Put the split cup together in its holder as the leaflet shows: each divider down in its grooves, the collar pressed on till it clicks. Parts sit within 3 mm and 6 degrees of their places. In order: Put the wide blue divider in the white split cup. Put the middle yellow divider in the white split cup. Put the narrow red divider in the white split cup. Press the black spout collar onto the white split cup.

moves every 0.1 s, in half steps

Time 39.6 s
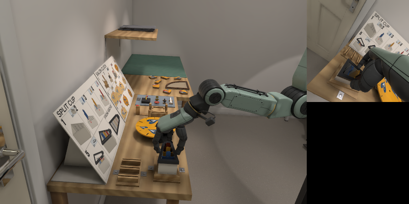C522 R519612417498600501400498505033t519519649i519589650m508554576r487552567e634565434

R500496500t500499500i500501500
R500496500
R500490500t500501500i500501500
R500480500t500500499
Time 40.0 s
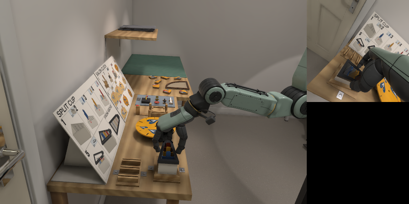C522 R519610417498600501400498505036t519517649i519591650m508554576r487552567e634565434

R500464500t500496500i500504500m500500501r500500501
R504448499t500494500i500507500m500499506r500498505
R511438498t500493500i500510500m500500507r500499506
R520434495t500492500i500511500m500500507r500499506
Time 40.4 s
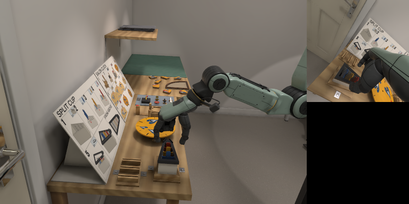C522 R521598417498600501400498505046t519511648i519599650m508553582r487551572e633565434

R526438493m500500507r500499506
R529446493m500499506r500498505
R521464494r500498504
R513480496
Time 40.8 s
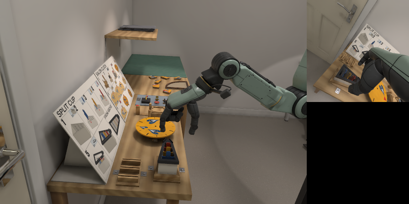C522 R526588415498600501400498505054t519506649i519605650m508552589r487548579e635565434

R506492497i501501500r500500502
hold
R500500500
hold
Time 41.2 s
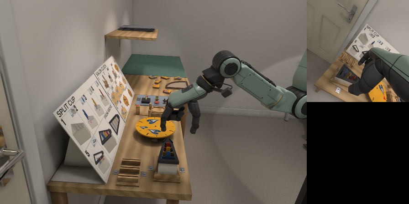C522 R526588415498600501400498505054t519506649i520606650m508552589r487549580e634565434

hold
hold
hold
hold
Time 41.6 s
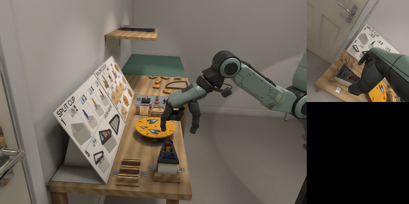C522 R526588415499600501400498505054t519506649i520606650m508552589r487549580e634565434

hold
hold
hold
hold
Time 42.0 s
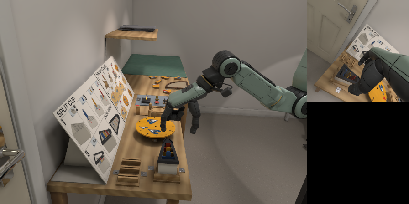C522 R526588415499600501400498505054t519506649i520606650m508552589r487549580e634565434

done
